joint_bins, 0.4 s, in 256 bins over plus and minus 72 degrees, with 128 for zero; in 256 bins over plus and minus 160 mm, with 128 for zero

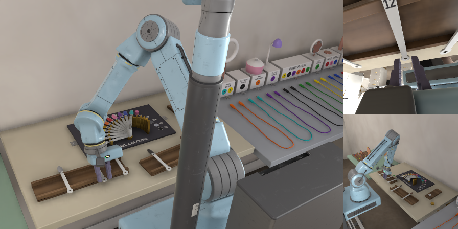R joints 5 49 40 122 -41 47 44, 375 180 836, -37 1 -93, -3 -100 0, 22. Torso joints 525. Base. Camera -444 513 1679, 68 -48 -56, -53 -84 8

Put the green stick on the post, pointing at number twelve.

128 129 127 128 128 127 128 78 128 128 128 128
